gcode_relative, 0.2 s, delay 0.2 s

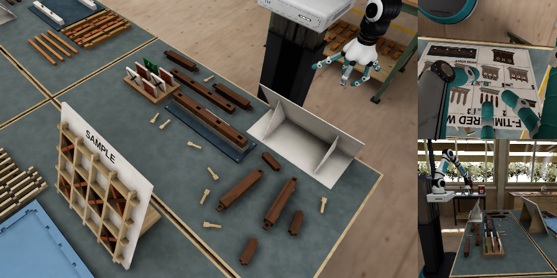R 306 413 330, 2 0 -100, 75 66 1, 43, tips 0 -31 147, 112 -37 130, 17 23 147, -17 23 147, -112 -37 130. Base. Camera 1190 594 1007, -42 -42 -81, -69 72 -1

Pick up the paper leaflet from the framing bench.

G91 G1 X-1.2 Y-0.3 Z0.5
M100 (base) 3.9 0.4 0.2
